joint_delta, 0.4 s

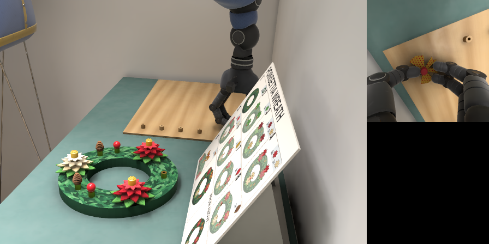R joints 95 23 -117 82 -65 8 -4, 864 -124 20, 0 0 -100, -90 44 0, 24, tips 0 -27 158, 15 20 161, -15 19 160. Torso joints 757. Base. Camera 798 -1172 476, -7 92 -40, 99 10 3

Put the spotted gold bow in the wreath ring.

R503501502502496502501485t500503499i500496498m500497499 B500500500
